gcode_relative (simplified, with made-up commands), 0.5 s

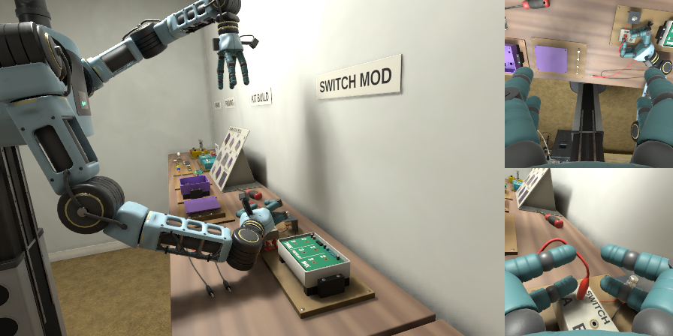R 537 -140 80, 59 81 4, 77 -57 29, 21, tips 19 -19 109, 19 18 109, -19 19 109, -19 -20 109. L 521 -5 436, 0 0 -100, 0 -100 0, 112, tips 19 66 131, 19 -66 131, -19 -66 131, -19 66 131. Base. Camera 235 -852 361, 35 91 -21, 92 -37 -7

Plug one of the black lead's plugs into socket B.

T1 G91 G1 X-18.3 Y-26.0 Z5.3 A0.0 B0.0 C0.0 S22.1
T1 M100 (ring) 0.0 2.2 0.5
T2 G91 G1 X-0.7 Y0.0 Z0.4
